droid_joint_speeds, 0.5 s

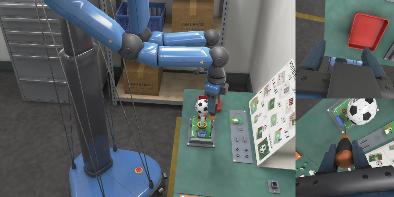R joints -38 43 48 0 -91 24, 549 148 206, 0 1 -100, -24 97 1, 33. L joints 36 -5 103 0 -98 0, 341 408 114, 0 0 -100, 59 -81 0, 82. Torso joints 832. Base. Camera 1123 -775 1045, -57 56 -60, 72 70 -3

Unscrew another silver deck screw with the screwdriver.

[0.00, 0.03, -0.05, 0.00, 0.01, -2.25, 1.00, 0.00, 0.00, 0.00, 0.00, 0.00, 0.00, 0.12, 0.000, 0.000, 0.000, 0.000]
